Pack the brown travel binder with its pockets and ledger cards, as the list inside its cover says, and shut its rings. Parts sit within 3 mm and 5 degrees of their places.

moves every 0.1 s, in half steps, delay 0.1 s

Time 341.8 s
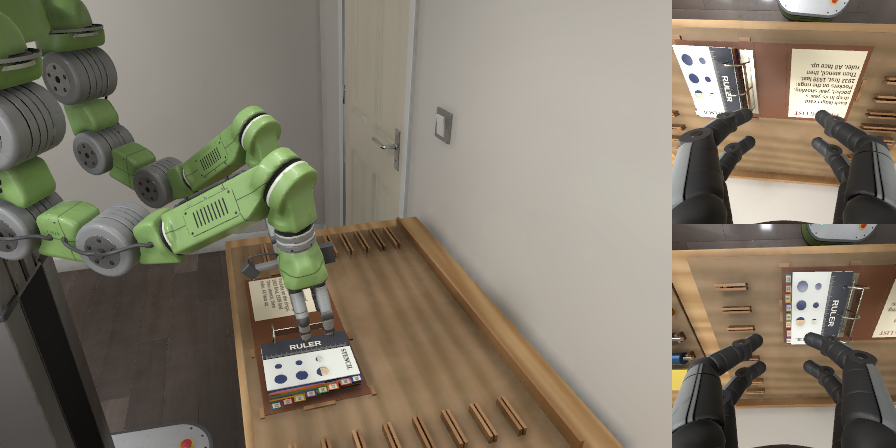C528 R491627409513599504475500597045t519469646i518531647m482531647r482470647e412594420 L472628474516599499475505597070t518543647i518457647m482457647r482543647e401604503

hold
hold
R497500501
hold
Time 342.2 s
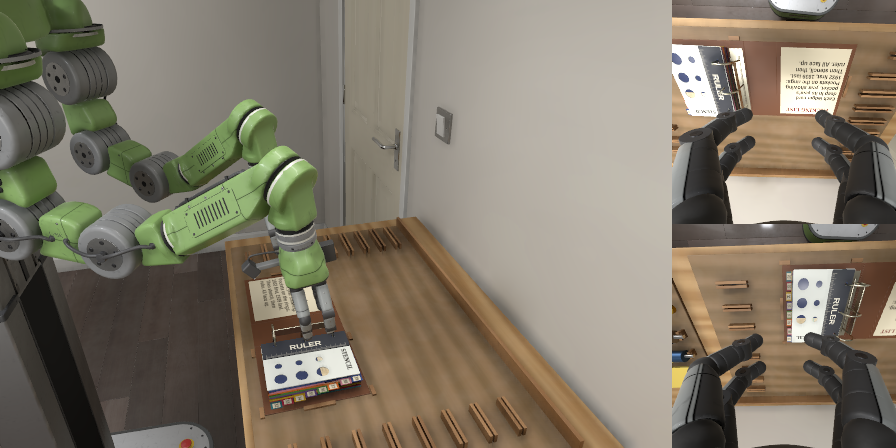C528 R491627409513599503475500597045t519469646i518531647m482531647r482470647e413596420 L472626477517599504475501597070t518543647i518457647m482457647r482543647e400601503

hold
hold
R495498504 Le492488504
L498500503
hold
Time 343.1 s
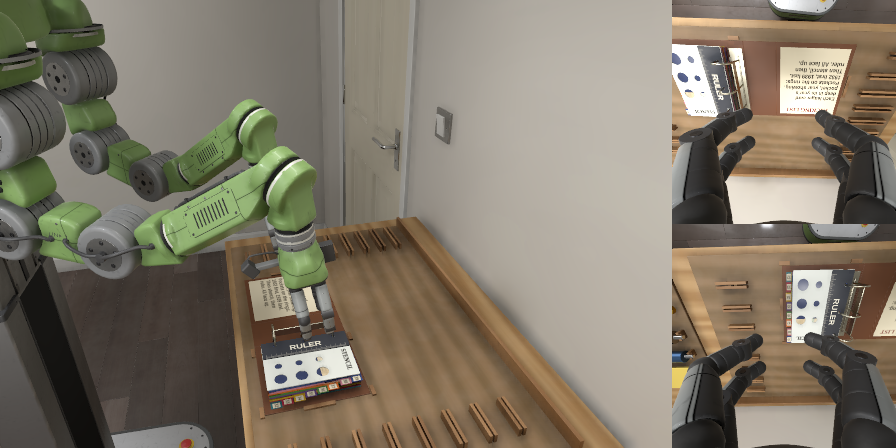C528 R491627409513599503475500597045t519469646i518531647m482531647r482470647e413596420 L472626477516599504475500597070t518543647i518457647m482457647r482543647e400601504

hold
hold
hold
hold
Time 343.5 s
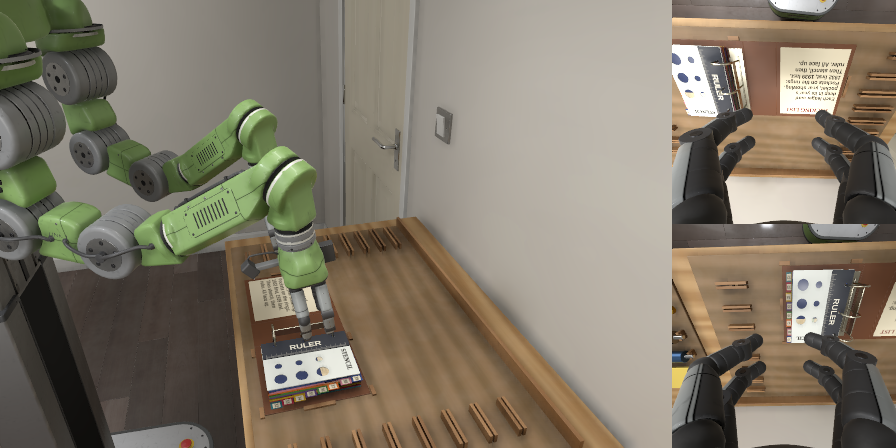C528 R491627409513599503475500597045t519469646i518531647m482531647r482470647e413596420 L472626477516599504475500597070t518543647i518457647m482457647r482543647e400601504

done
